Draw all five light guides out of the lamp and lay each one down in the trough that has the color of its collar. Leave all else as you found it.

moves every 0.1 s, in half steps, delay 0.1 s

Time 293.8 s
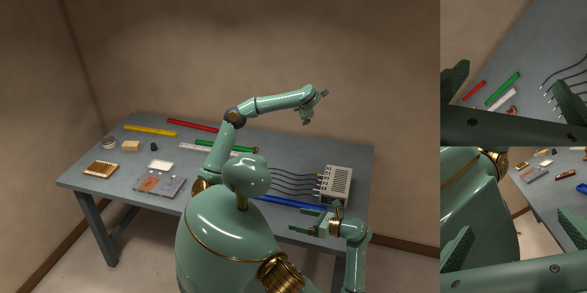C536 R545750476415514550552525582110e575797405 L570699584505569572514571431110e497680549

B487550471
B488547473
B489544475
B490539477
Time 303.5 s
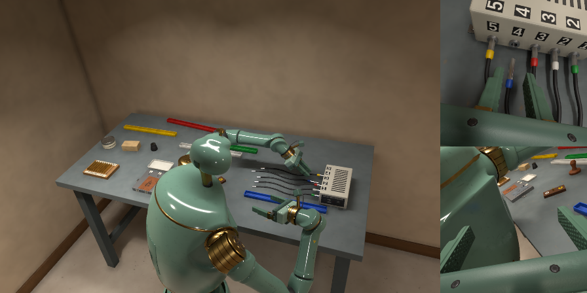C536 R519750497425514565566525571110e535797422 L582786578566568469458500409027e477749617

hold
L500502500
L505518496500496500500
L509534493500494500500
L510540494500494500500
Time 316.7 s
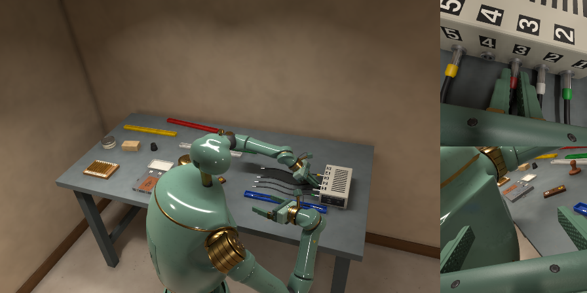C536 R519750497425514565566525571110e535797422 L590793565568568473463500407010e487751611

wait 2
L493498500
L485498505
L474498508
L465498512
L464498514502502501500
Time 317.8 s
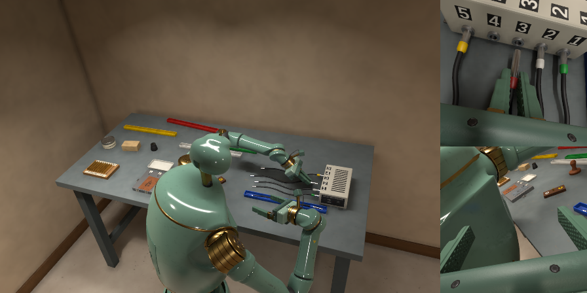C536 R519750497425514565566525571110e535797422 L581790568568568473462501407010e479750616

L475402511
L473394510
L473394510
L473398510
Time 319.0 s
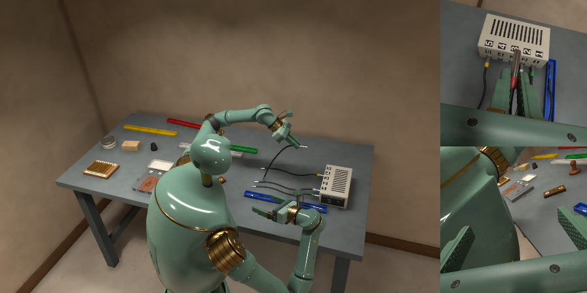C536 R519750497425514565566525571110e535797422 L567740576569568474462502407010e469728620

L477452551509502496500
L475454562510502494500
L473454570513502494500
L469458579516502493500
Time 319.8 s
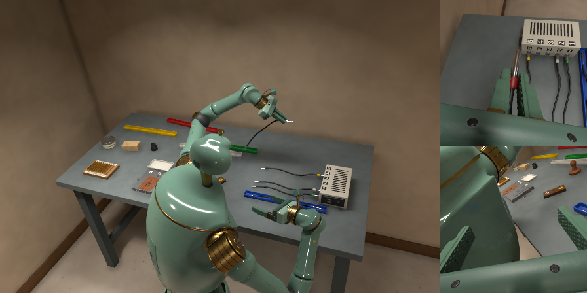C536 R519750497425514565566525571110e535797422 L556724607574565485460524411010e455725623

L474496606522504490500
L474498606522504490500
L473498605522502490500
L474498603521502489500e473506503
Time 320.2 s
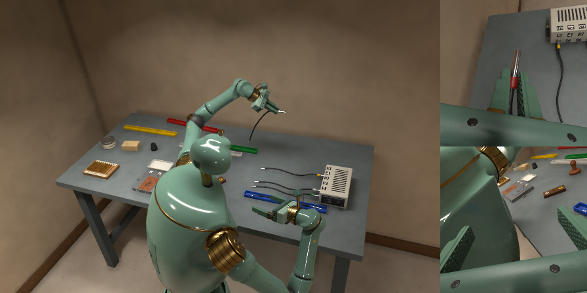C536 R519750497425514565566525571110e535797422 L550723630578562492460540417010e447728624

L473498605521502489500e480502502
L473498605521502492500e490502501
L475498601521502492500e497502501
L478498596520502491500e503500502
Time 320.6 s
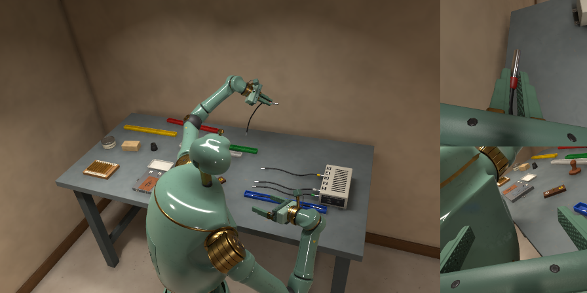C536 R519750497425514565566525571110e535797422 L544723652582557499462555426010e443729624

L477496589518502490500e507498500
L481498579517502491500
L483498571516502493500
L486498559513500494500
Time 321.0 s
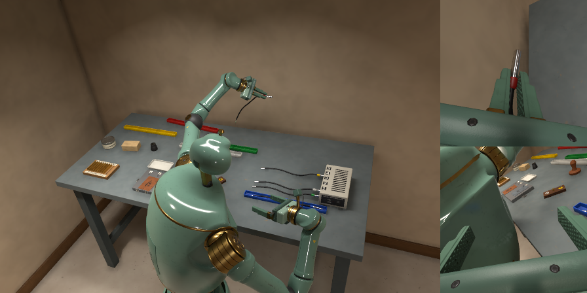C536 R519750497425514565566525571110e535797422 L540723671586551504464566434010e445728624

L488496548510500494500
L490498541509500496500
L493498531507500497500
L495498520504500498500
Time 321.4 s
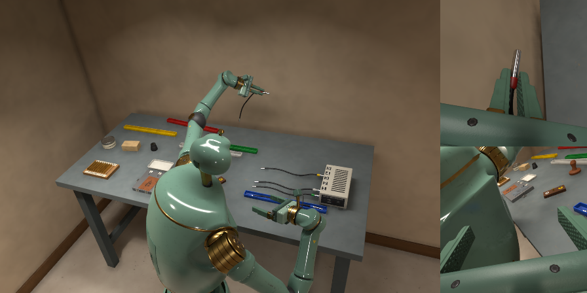C536 R519750497425514565566525571110e535797422 L537723681588548507466572439010e450727624

L496496511503500499500
hold
L499498502
hold
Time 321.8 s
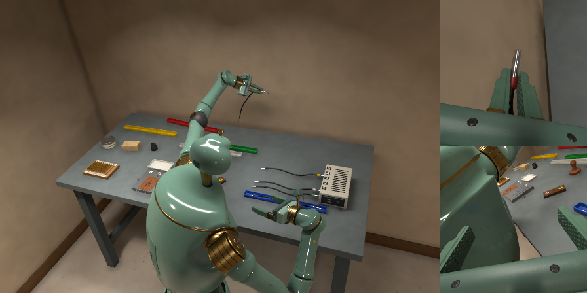C536 R519750497425514565566525571110e535797422 L537723683588547508467573440010e452726623

hold
hold
hold
hold
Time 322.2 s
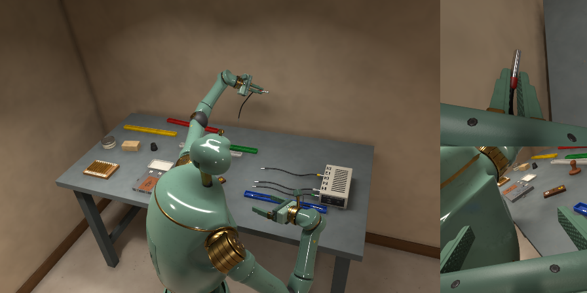C536 R519750497425514565566525571110e535797422 L537723683588547508467573440010e452726623

hold
hold
hold
hold
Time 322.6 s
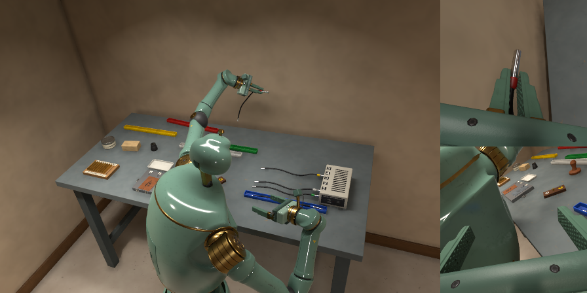C536 R519750497425514565566525571110e535797422 L537723683588547508467573440010e452726623

hold
hold
B498502500
B494505500
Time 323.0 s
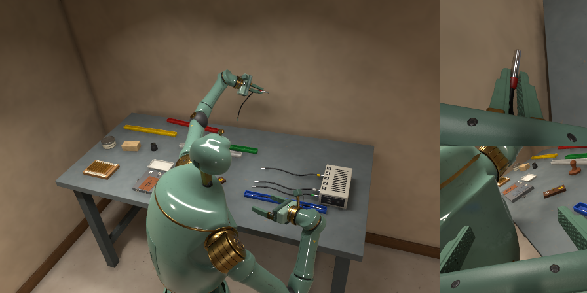C536 R519750497425514565566525571110e535797422 L537723683588547508466573440010e452726623

B490509500
B485513500
B480516500
B476520500
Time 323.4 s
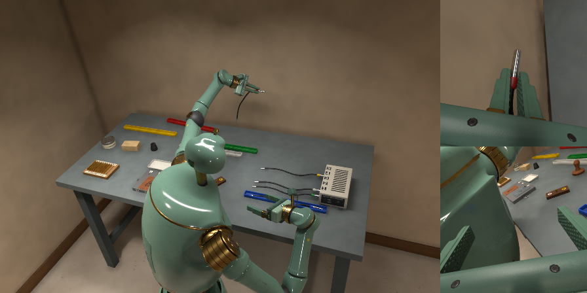C536 R513750500425513565566525571110e530797424 L531723686588547508466573440010e447726625

B473523500
B469527500
B466529500
B463532500
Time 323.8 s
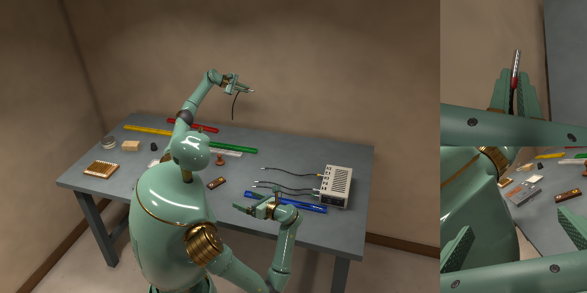C536 R498750506425513565566525571110e516797429 L516723692588547508466573440010e433726631

B461534500
B459535500
B458535500
B457537500
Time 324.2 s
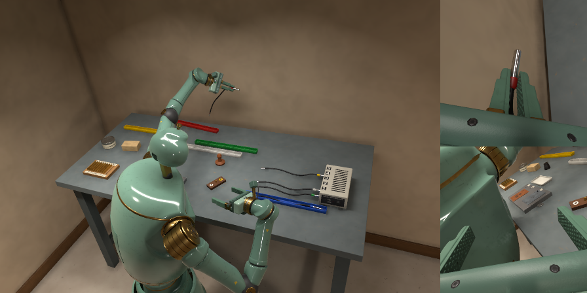C536 R477750514425514565566525571110e496797437 L495723700588547508466573440010e413726639

B457537500
B456537500
B458536500
B459535500
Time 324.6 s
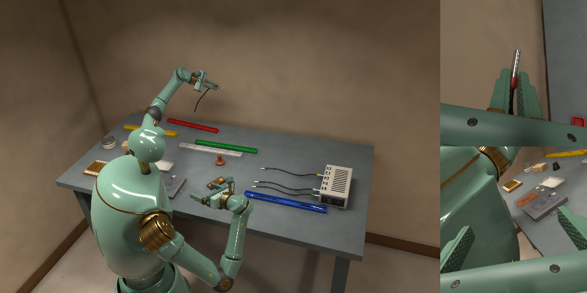C536 R454750523425514565566525571110e474797446 L473723709588547508467573440010e391726648

B461534500
B463531500
B465529500
B469526500
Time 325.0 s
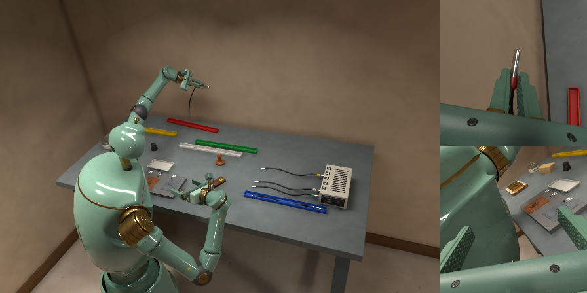C536 R434750531425514565566525571110e453797454 L453723717588547508467573440010e370726656

B472524500
B477520500
B481517500
B485513500
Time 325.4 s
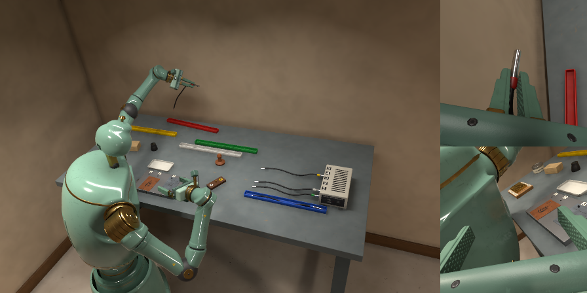C536 R421750536425514565566525571110e438797460 L439723722588547508467573440010e356726661

B489509500
B494505500
hold
hold
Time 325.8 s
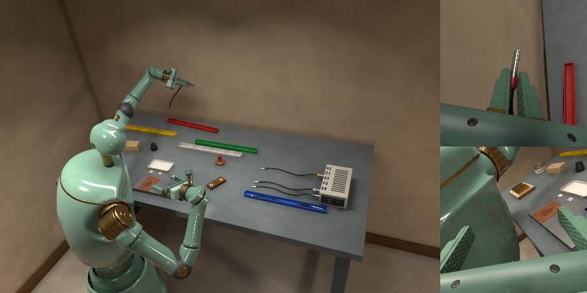C536 R416750538425514565566525571110e433797462 L434723724588547508467573440010e350726664

hold
hold
hold
hold
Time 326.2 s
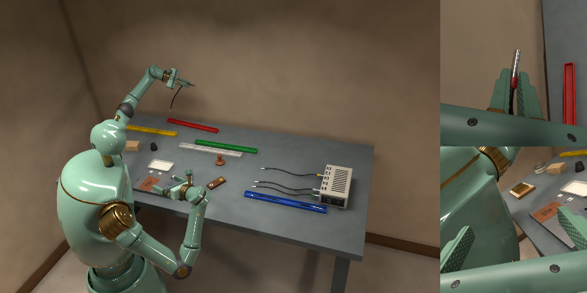C536 R416750538425514565566525571110e432797462 L434723724588547508467573440010e350726664

hold
hold
hold
hold
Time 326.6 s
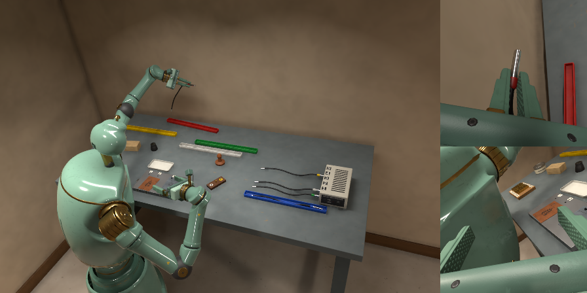C536 R416750538425514565566525571110e433797462 L435723724588547508466573440010e350726664

hold
hold
hold
hold
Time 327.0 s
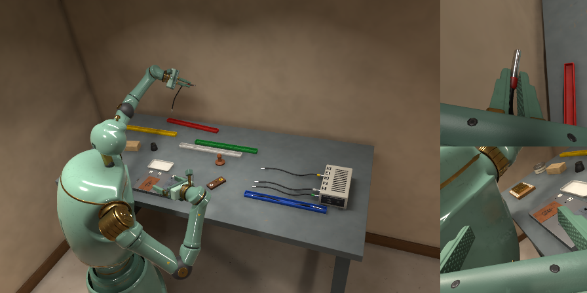C536 R416750538425514565566525571110e433797462 L435723724588547508466573440010e350726664

hold
hold
hold
hold
hold
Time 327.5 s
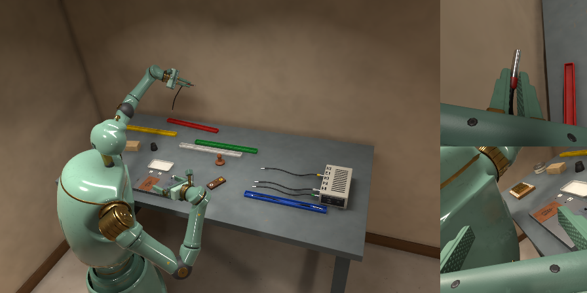C536 R416750538425514565566525571110e433797462 L435723724588547508466573440010e350726664

L500520500
L499540502
L500554504
L501556503
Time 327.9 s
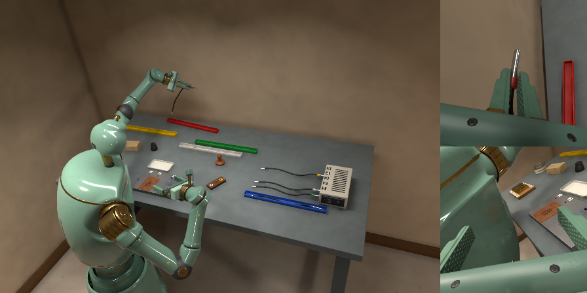C536 R416750538425514565566525571110e433797462 L435729724588547508467573440010e348728664

L503560499500498500500
L510562494498498499500
L529560482497500501500
L551560470496500502500
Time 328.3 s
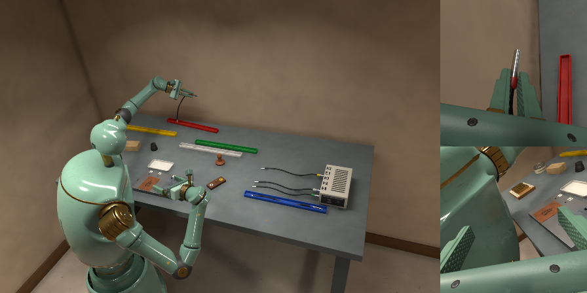C536 R416750538425514565566525571110e433797462 L437742724588547509467573439010e344734665

L558566465493500503500
L554576464492500505500
L544586473492500505500
L538592476491500504500
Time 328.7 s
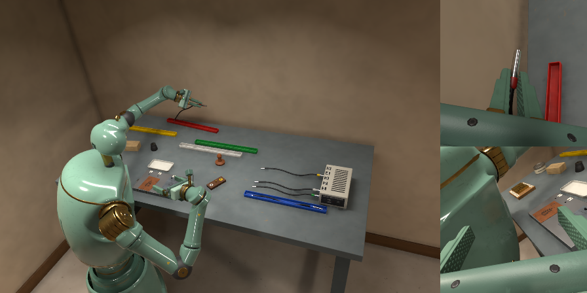C536 R416750538425514565566525571110e433797462 L449758717587550506465569436010e347739665

L529592482491500504500
L522590487492500505500
L513584494492500505500
L507578497493500503500
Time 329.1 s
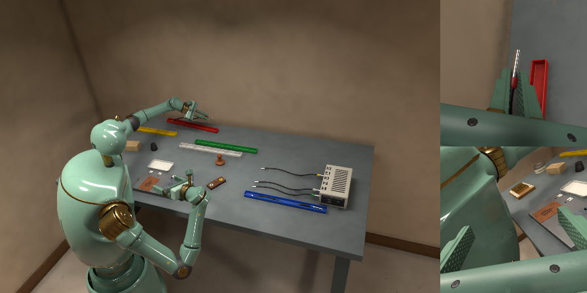C536 R416750538425514565566525571110e433797462 L455777714585553503463563432010e353746664

L504566498496500502500
L503550499496500502500
L500526500
hold
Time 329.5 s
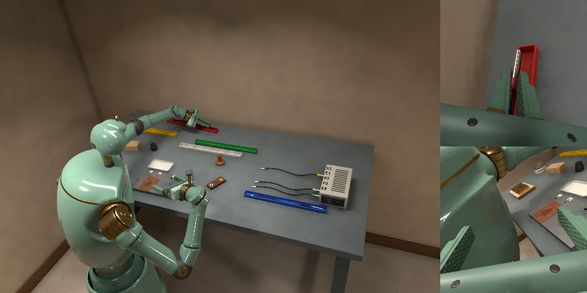C536 R416750538425514565566525571110e433797462 L456790714584554501462560430010e358752662

hold
hold
hold
L500498500500500500510
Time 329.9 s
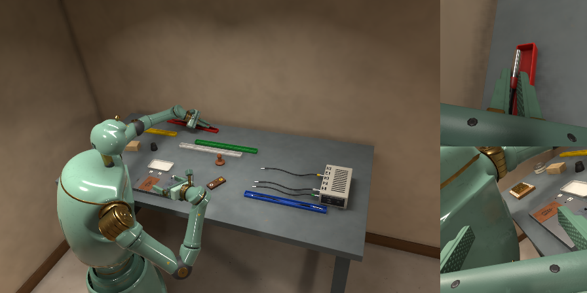C536 R416750538425514565566525571110e433797462 L456791714584554501462560430010e359752662

L500498500500500500508
hold
hold
L498498499
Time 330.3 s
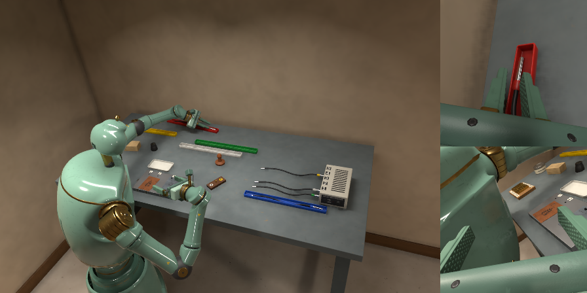C536 R416750538425514565566525571110e433797462 L456791714584554501462560430018e359752662

hold
hold
hold
L503482488500500500503
L505464473500500500507
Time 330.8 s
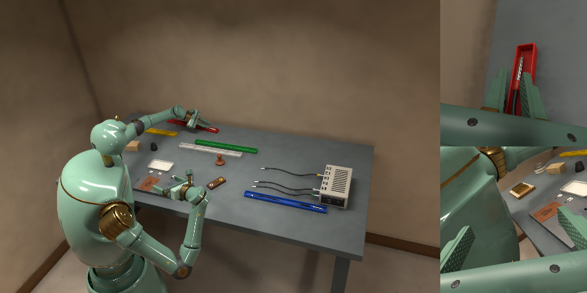C536 R416750538425514565566525571110e433797462 L456791714584554501462560430018e359752662

L509448454
L512442437499500502500
L516446421495502504500e470464508
L519458409491502507500
